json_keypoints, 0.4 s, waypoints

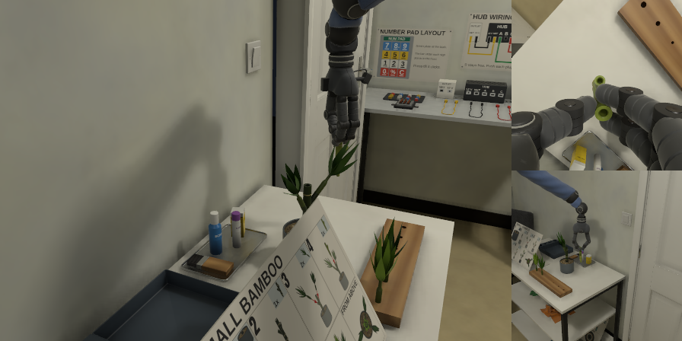R 430 -1012 266, -3 0 -100, -20 98 1, 0, tips 0 -11 176, 15 8 177, -15 14 178. Base. Camera 733 18 613, -8 -92 -39, -100 9 -1
{"arm": {"points": [434.4, -1012.1, 386.1, 432.5, -1021.4, 266.1, 428.5, -1001.8, 266.3], "thumb": [0.0, -11.0, 176.1], "index": [15.2, 7.9, 177.1], "middle": [-15.2, 14.1, 177.9]}, "base": [0.0, 0.0, 0.000]}

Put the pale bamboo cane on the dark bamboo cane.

{"arm": {"points": [484.9, -984.8, 420.6, 486.9, -992.1, 300.4, 473.5, -977.1, 301.0], "thumb": [0.0, -1.3, 172.0], "index": [15.2, 5.4, 176.0], "middle": [-15.2, 2.5, 173.6]}, "base": [0.0, 0.1, 0.000]}
